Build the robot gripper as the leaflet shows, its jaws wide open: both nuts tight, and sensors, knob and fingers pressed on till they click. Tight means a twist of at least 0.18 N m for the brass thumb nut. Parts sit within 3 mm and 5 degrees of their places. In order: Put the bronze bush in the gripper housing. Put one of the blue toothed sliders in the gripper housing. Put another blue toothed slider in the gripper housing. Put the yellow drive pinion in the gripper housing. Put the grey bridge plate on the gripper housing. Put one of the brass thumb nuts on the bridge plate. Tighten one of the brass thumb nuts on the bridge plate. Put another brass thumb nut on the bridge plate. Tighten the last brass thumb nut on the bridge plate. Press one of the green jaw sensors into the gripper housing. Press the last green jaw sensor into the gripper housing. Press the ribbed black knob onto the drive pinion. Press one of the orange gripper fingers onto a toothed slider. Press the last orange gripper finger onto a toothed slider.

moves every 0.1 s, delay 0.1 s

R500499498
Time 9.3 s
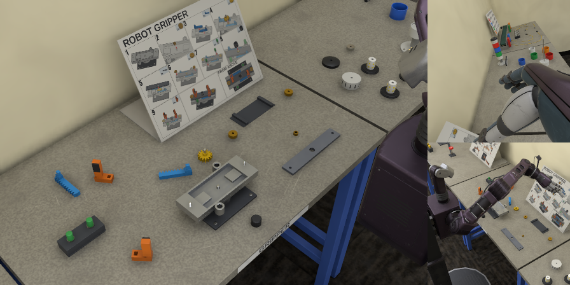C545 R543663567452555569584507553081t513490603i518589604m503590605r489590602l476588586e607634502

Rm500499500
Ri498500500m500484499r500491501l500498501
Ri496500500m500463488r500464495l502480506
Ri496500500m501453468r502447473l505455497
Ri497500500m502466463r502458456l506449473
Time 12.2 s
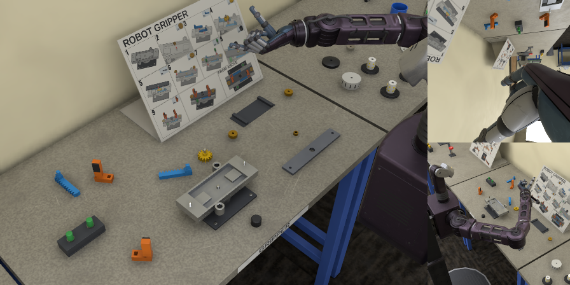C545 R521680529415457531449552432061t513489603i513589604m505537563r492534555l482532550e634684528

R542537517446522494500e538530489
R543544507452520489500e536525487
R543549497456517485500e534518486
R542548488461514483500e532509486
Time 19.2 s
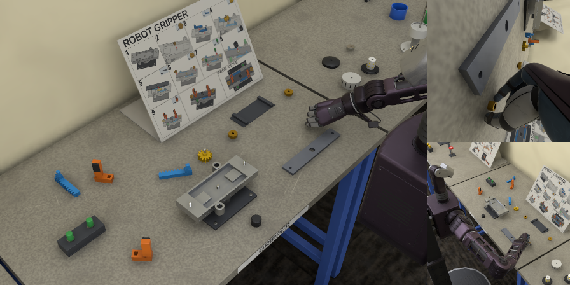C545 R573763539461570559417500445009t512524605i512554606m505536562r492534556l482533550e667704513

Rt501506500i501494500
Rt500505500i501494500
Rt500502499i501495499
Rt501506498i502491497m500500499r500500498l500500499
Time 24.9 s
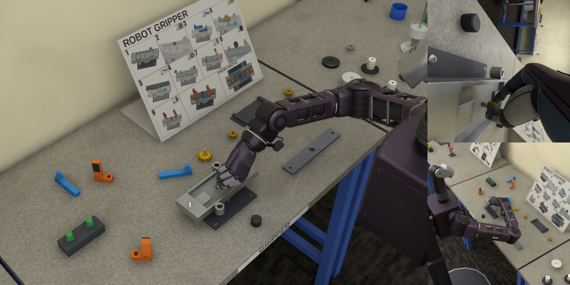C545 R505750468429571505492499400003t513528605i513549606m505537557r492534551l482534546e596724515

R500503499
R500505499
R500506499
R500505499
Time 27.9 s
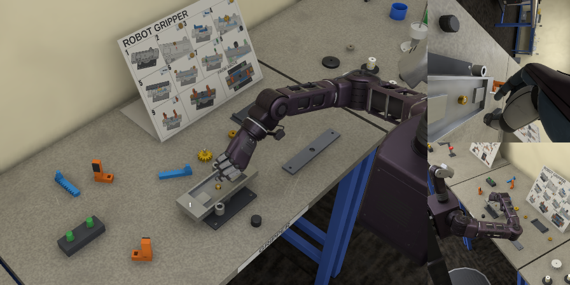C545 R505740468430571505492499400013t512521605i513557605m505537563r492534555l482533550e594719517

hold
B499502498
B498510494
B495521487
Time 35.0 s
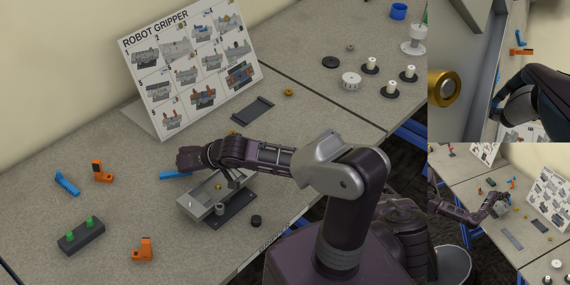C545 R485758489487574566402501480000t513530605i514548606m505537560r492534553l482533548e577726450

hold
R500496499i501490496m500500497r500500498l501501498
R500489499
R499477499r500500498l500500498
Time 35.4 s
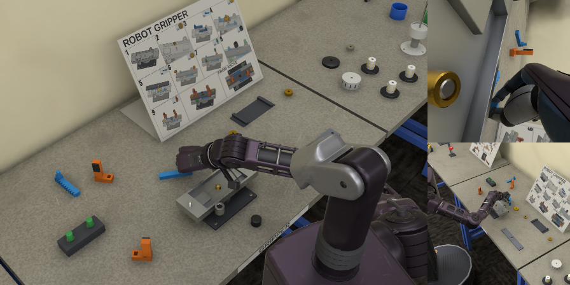C545 R485757489487574566402501480000t513530605i514547606m505537556r492534551l482534546e577725450

R499464499m500500498r500500498l500500498
R504454497500498500500
R512450494500494500500
R524459489500489500500t502510497m500501498r499501499l500501499
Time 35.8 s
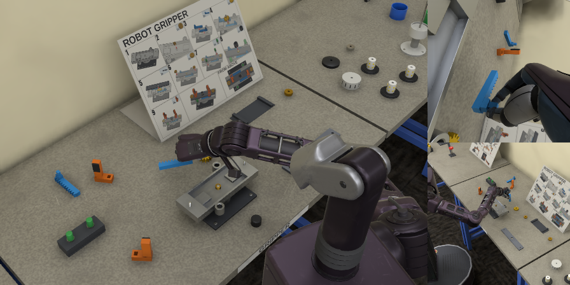C545 R485745489486574565402500479000t512530605i513547606m506537554r492534549l482534544e578720453

R535475484499484500500
R543491481499480500500
R546498481500479500500
R546500481500478500500r500501499
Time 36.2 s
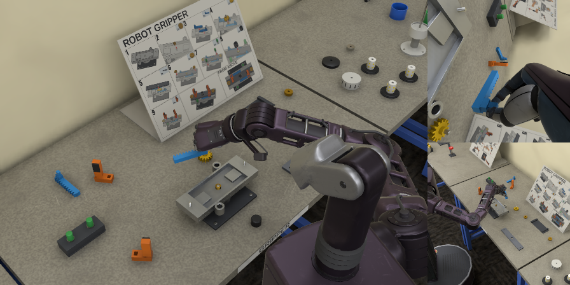C545 R499734483472574561409500457001t513530605i513547606m506538552r491534548l482535543e597713453

R545500480500478500500
R541505482499480500500
R535513485499483500500
R523519490499489499500
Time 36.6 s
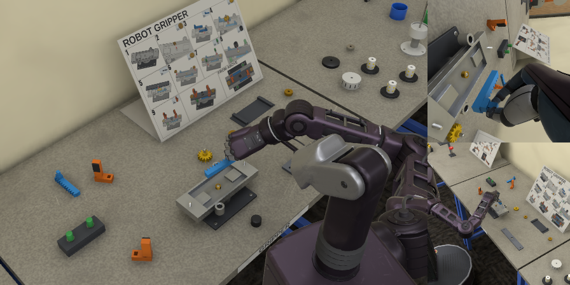C545 R516735476456574551424500435001t513530605i513547606m506538552r491535547l482535543e614712448

R511522494500494499500
R503518498
R500511499
hold
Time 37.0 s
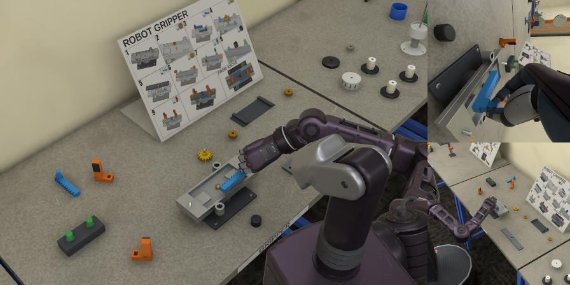C545 R520742474453574547430501429001t513530605i513547606m506538552r491535547l482535543e616714446

hold
hold
R498500500498501501500
R496502500497502503500
R497504500
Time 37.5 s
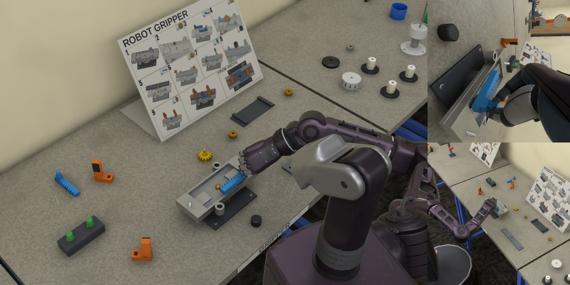C545 R520743474453575547430500429001t513530605i513547606m506538552r491535547l482535543e616715446

R498505499
R500504499
R500503498
R501503499
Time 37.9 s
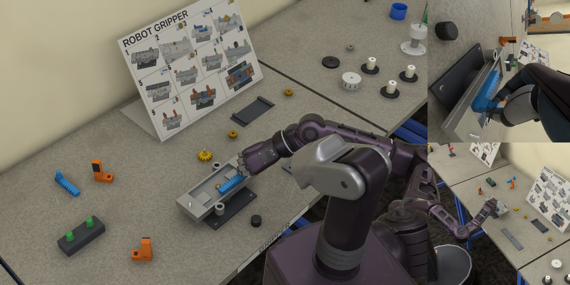C545 R519745474452574546429497430001t513530605i513547606m506538552r491535547l482535543e616716445

R501503499
R501504499
R500505499
hold
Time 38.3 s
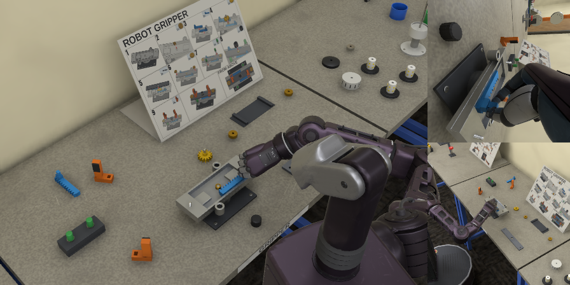C545 R520746474452574546429497430001t513530605i513547606m506538552r491535547l482535543e616717445

R499502499
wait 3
Rt501505499i501495499
Rt501500500i500499500
Rt500498500i500502500
Rt500496500i499504500
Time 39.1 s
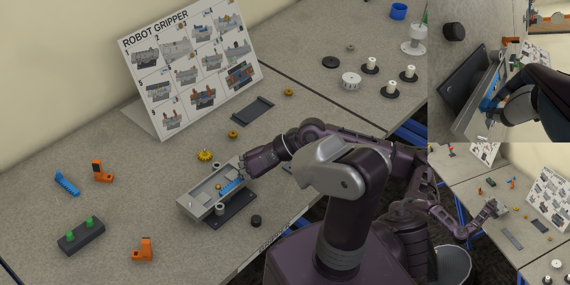C545 R520747474452574546429497430002t513528605i513548606m506538552r491535547l482535543e616717445

Rt500494499i499507499m500500502r500500501l500500501
Rm500497504r500499505l501498502
Rt500498500m500497505r500499504l500498504
Ri500501500m500500504l500499503
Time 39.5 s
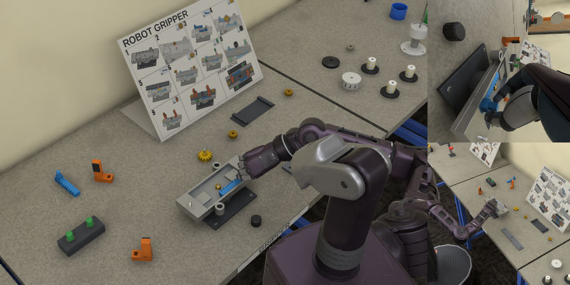C545 R520747474452574546429497430010t513523604i513554605m506537554r492535549l482534544e616717445

Rm500500503r500500502
R499499499l500500501
R499496499m500500502r500500502l500500501
R500491499r500500502l500500501e502493502
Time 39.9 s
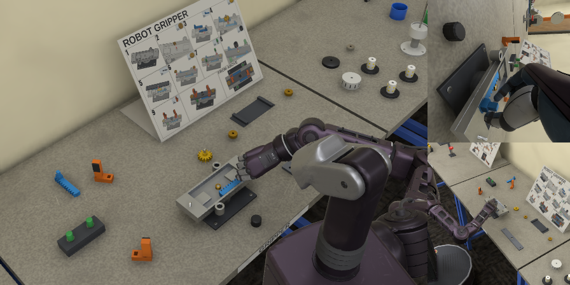C545 R520747474452575546429497430010t513523605i513555605m506536559r492534552l482533547e616717445

R500485499m500500502l500500501
R500480499r500500502l501500501
R499480499m500500502l501500501
R499483499l500500501
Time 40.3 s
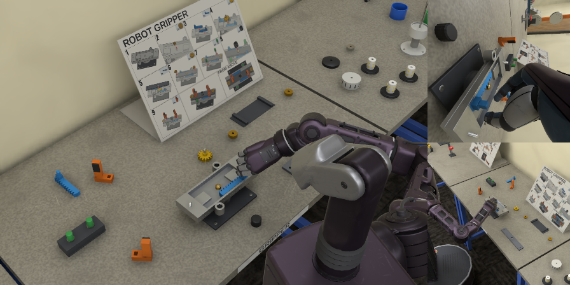C545 R520742474452574546428497430010t513523605i513555605m506536561r492534554l482533548e617714446

R499488499l500500501
Rm499501501
hold
hold
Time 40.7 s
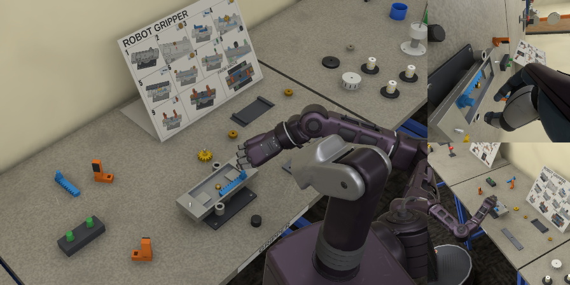C545 R520737474452575546429497430010t513523605i513555605m505536562r492534555l482533549e616712446

Rl500500501
B501497504
B502493512
B504488522
B505483530
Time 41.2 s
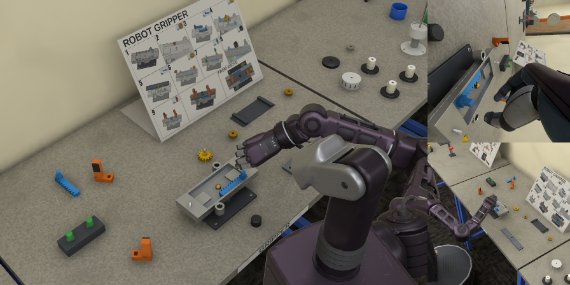C545 R519737474451574545430497429010t513523605i513555605m505537562r492534555l482533550e615712450

B507478539
B509473547
B511469554
B512465561
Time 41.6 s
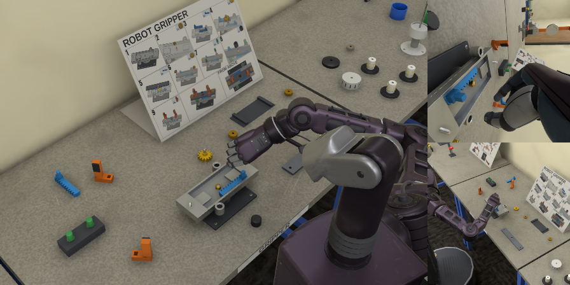C545 R512737476446574539439497421010t513523605i513555605m505537562r492534555l482533550e610712465

B513462568
B514459573
B516457577
B517455581
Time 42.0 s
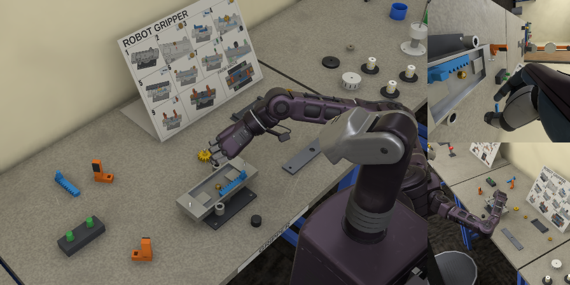C545 R501737478440574529453497412010t513523605i513555605m505537562r492534555l482533550e601712482

R499500500499500500500 B518454584
B518452585
R499500499 B518452585
B518452586
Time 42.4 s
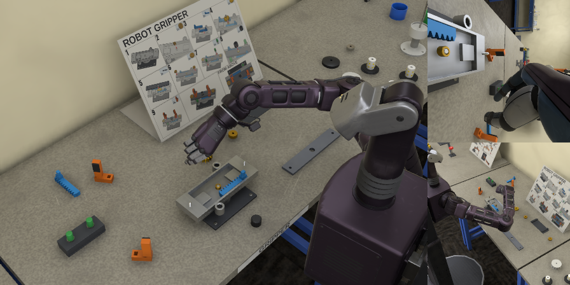C545 R484737477434575511479496402010t513523605i513555605m505537562r492534555l482533550e577712510

B517453586
B517454583
B516456579
B515458575
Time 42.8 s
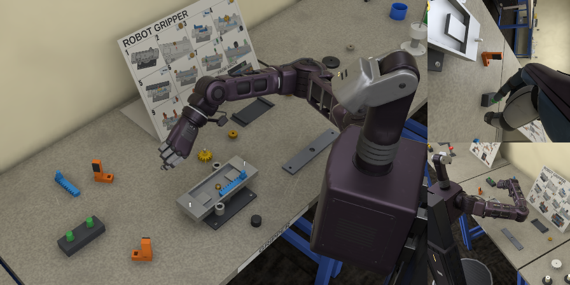C545 R469737472434575495503496400010t513523605i513555605m505537562r492534555l482533550e551712526

B514461570
B513463565
B511467557
B510471551
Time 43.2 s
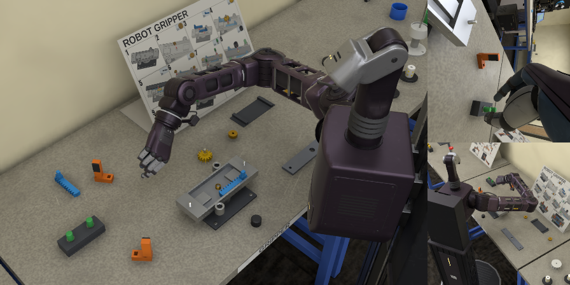C545 R458738466436575482523496403010t513523605i513555605m505537562r492534555l482533550e529712535

B508476543
B506481535
B505486526
B503490517
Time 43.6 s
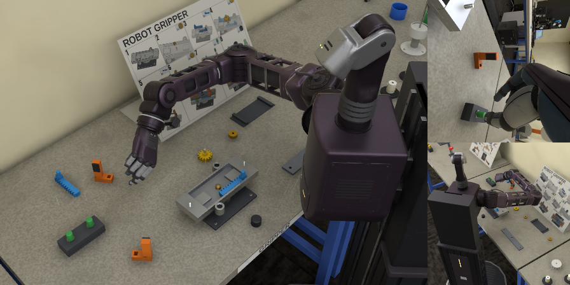C545 R453738461438575475533496406010t513523605i513555605m505537562r492534555l482533550e518712537

B501495508
hold
hold
hold
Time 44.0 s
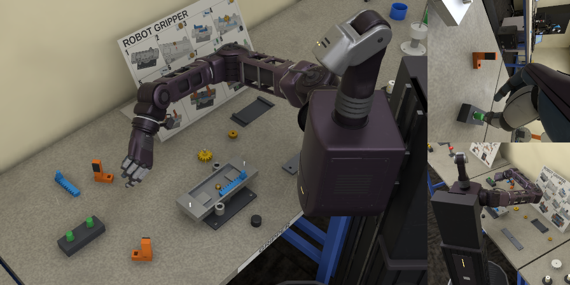C545 R452737460439575473536496407010t513523605i513555605m505537562r492534555l482533550e514712538

hold
R496500501500503500500
R492499503500507500500
R485498505500511500500
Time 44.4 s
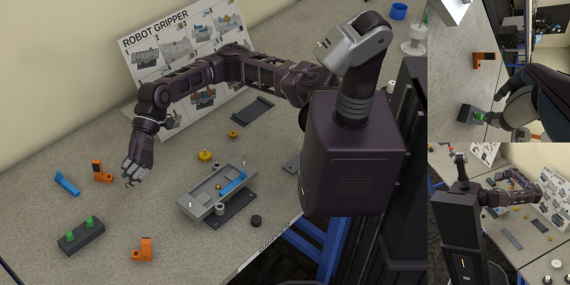C545 R451738460439575474535496407010t513523605i513555605m505537562r492534555l482533550e515712538

R480498507501515500500
R476498508501518501500
R474499509501520501500
R473499510501520500500
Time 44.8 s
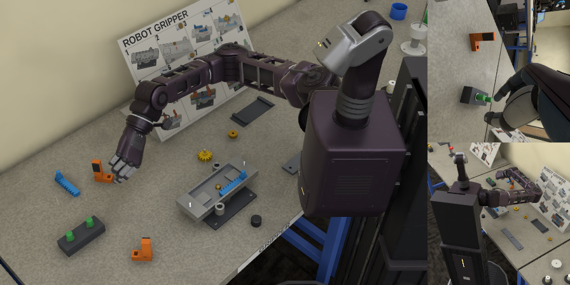C545 R444737463435575486517496402010t513523605i513555605m505537562r492534555l482533550e513712537

R473498510501520500500
R473498509501520501500
R474499509501520501500
R473499510501520500500
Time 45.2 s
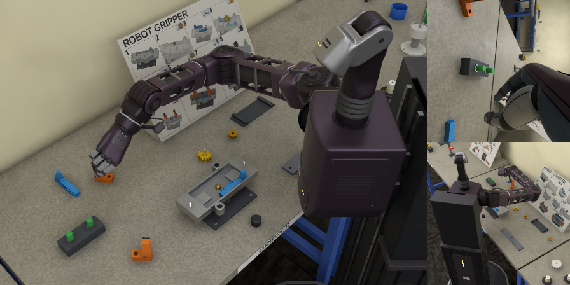C545 R431737468434575507487498401010t513523605i513555605m505537562r492534555l482533550e509712533

R473499510501520500500
R473498510501520500500
R473499509501520501500
R472499509501520501500
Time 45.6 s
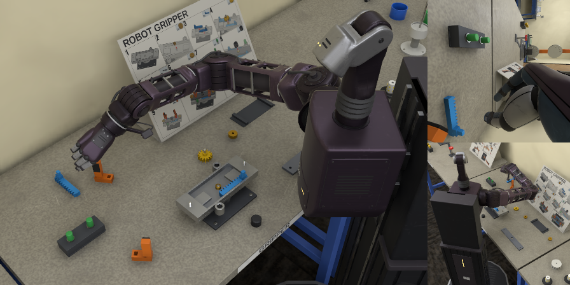C545 R422737473438575522465498406010t513523605i513555605m505537562r492534555l482533550e505713529

R473501509502520500500
R473505510502519500500
R475513509501517500500
R483524507501512500500
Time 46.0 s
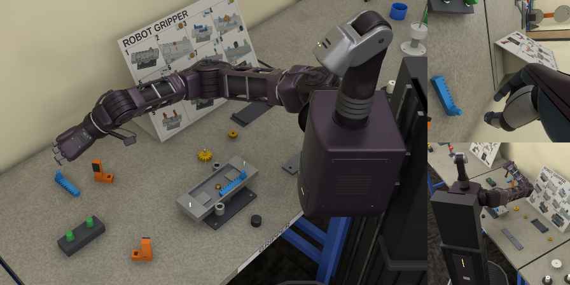C545 R410738478447575540439500421010t513523605i513555605m505537562r492534555l482533550e498714518

R491532504
R497530502
R499523501
R500513500
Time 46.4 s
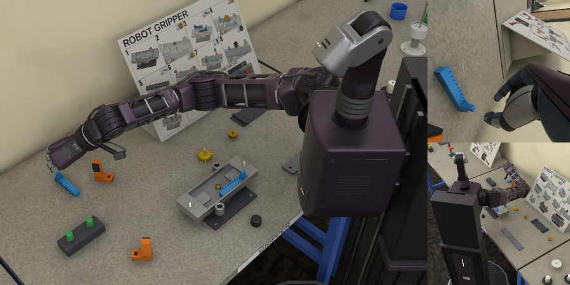C545 R406748480451575545433500426010t513523605i513555605m505537562r492534555l482533550e498718515

R501505499
hold
hold
R501499499500501500500
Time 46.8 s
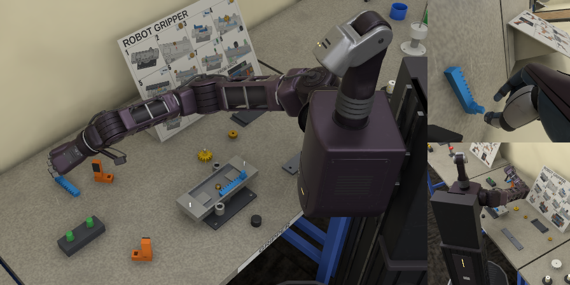C545 R406751480450574545433500426010t513523605i513555605m505537562r492534555l482533550e498720515

hold
hold
hold
R499504501
R497509504
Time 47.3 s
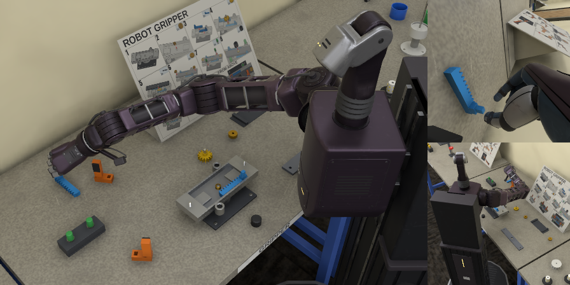C545 R406751480451575545433500426010t513523605i513555605m505537562r492534555l482533550e498720514

R495513505
R495512505500499501500
R496510503
R497507502
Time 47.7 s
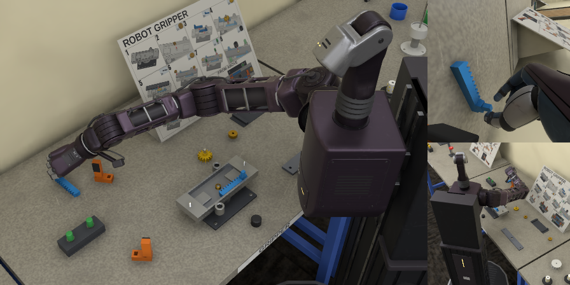C545 R404756482451574545433500426010t513523605i513555605m505537562r492534555l482533550e498721513

R498503501
hold
hold
R501499499
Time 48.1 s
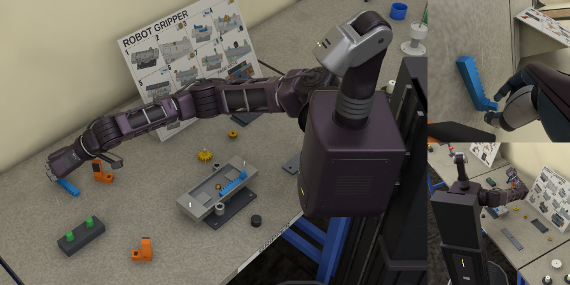C545 R403758483450574545433500426010t513523605i513555605m505537562r492534555l482533550e498722513

hold
Rt500506500i500495500
hold
R502499499t500506500i500495500
Rt500506500i501495500
Rt500506500i501495500
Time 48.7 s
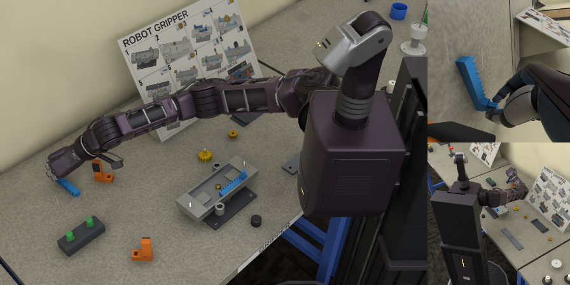C545 R403758483450574545433500426001t513529605i513550605m505537563r492534555l482533550e498722513

Rt500506500i501495500
Rt500505498i500495498m500500499l501500499
Rt501509496i501491496m500500497r500500498l501500498
Rt501510496i501490496
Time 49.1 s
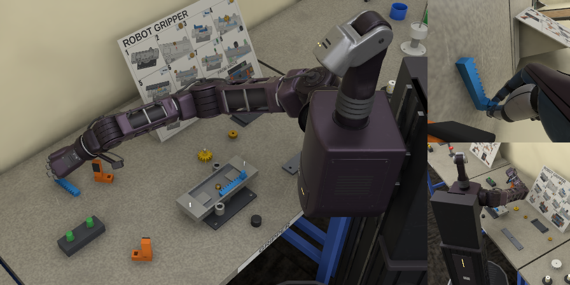C545 R403758483450574545433500426000t512532606i513549606m505537562r492534555l482533550e498722513

Rt502511496i502490496m500500497r500500498l500500498
Ri502490497m500500497r500500498l500500498
Rt501511497r500500498
Rm500500497r500500498l501500498
hold
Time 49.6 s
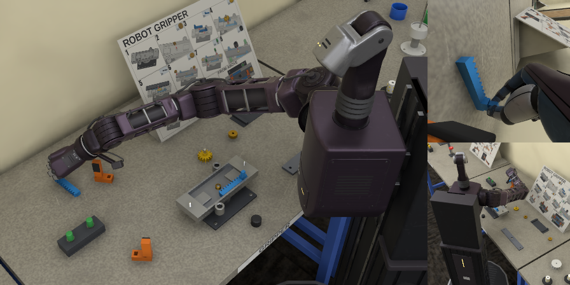C545 R403758483450574545433500426000t513532605i514548606m505537558r492534552l482533547e498722513

Rm501500498r500500498l500500498
Rm501500498r500500498l500500498
hold
Rm500500498r500501498l500501499
hold
R501499500
R501493500e498494503
